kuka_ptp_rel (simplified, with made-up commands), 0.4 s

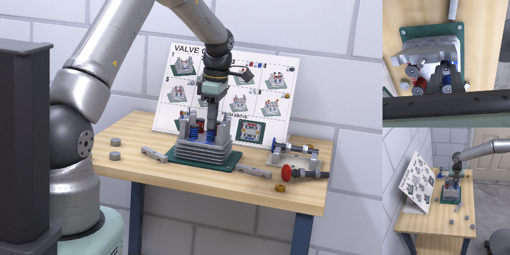R joints 9 38 -8 84 6 58 71, 610 -143 114, 0 0 -100, -100 -1 0, 14. Torso joints 519. Camera -807 -461 545, 92 24 -29, 28 -96 8

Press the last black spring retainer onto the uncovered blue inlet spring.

PTP_REL {A1 -0.15, A2 -1.17, A3 -0.13, A4 -0.19, A5 -0.14, A6 1.14, A7 -0.11}
GRIP(13.3)
